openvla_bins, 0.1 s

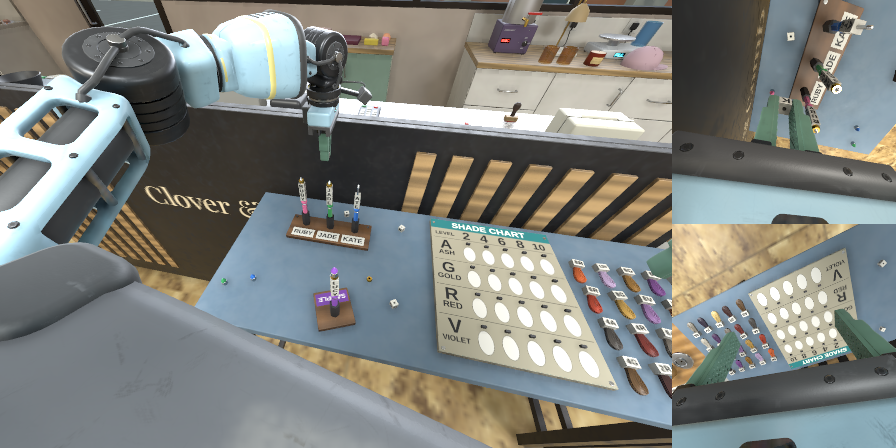R 383 56 230, 1 68 74, -92 -28 26, 110. L -25 -174 609, 0 68 74, -18 73 -67, 14. Base. Head 22 47. Camera 1387, 0 -68 -73

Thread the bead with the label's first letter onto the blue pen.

128 128 128 128 128 128 255 138 134 117 128 128 128 22 128 128 128 128 128
